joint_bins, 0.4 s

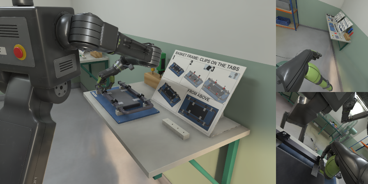R joints 66 26 -85 72 125 -83 -103, 393 -46 56, -19 21 -96, -74 62 28, 0, tips 17 35 106, 19 54 109, 7 45 64, -10 42 58, -21 41 52. L joints -36 62 83 125 81 -92 89, 333 481 368, 57 -50 -65, -45 -85 27, 96, tips 15 12 123, 21 -106 124, 4 -106 125, -13 -107 122, -28 -104 102. Torso joints 462. Base. Camera -515 -598 467, 87 33 -37, 36 -93 0

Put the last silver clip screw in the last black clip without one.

128 128 128 128 128 128 128 23 128 124 128 127 136 128 128 128 132 128 126 131 128 127 130 128 128 128 128 128 128 128 255 128 128 128 128 128 128 128 128 128 128 128 128 128 128 128 128 128 128 128
